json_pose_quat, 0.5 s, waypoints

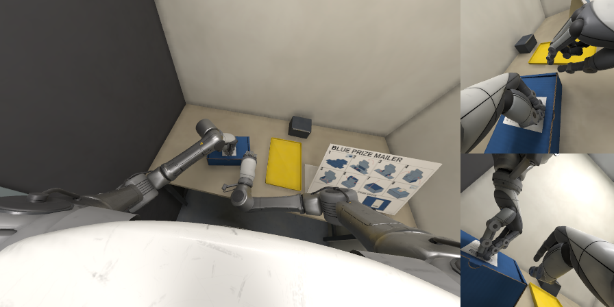R 526 -22 913, 79 -9 -60, 60 -7 80, 4, tips 16 36 134, 17 66 135, 7 47 80, -11 43 71. L 558 78 874, -14 0 -99, -68 73 10, 0, tips 17 -42 134, 25 -52 135, 6 -52 134, -11 -55 131. Base. Head 8 58. Camera 123 10 1582, 52 8 -85, 14 -99 0
{"right": {"position": [0.526, -0.022, 0.913], "rotation": [0.332, 0.669, 0.596, 0.296], "gripper": 0.004, "thumb": [0.016, 0.036, 0.134], "index": [0.017, 0.066, 0.135], "middle": [0.007, 0.047, 0.080], "ring": [-0.011, 0.043, 0.071]}, "left": {"position": [0.558, 0.078, 0.874], "rotation": [0.065, 0.366, -0.928, -0.027], "gripper": 0.000, "thumb": [0.017, -0.042, 0.134], "index": [0.025, -0.052, 0.135], "middle": [0.006, -0.052, 0.134], "ring": [-0.011, -0.055, 0.131]}, "base": [0.000, 0.000, 0.000], "head": [0.145, 1.016]}

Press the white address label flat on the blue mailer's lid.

{"right": {"position": [0.525, -0.027, 0.921], "gripper": 0.013, "thumb": [0.015, 0.029, 0.134], "index": [0.016, 0.073, 0.135]}, "left": {"position": [0.558, 0.084, 0.899], "rotation": [0.066, 0.366, -0.928, -0.027], "gripper": 0.024, "thumb": [0.013, -0.021, 0.137], "index": [0.030, -0.080, 0.140], "middle": [0.007, -0.077, 0.139], "ring": [-0.011, -0.075, 0.135]}, "head": [0.143, 1.015]}
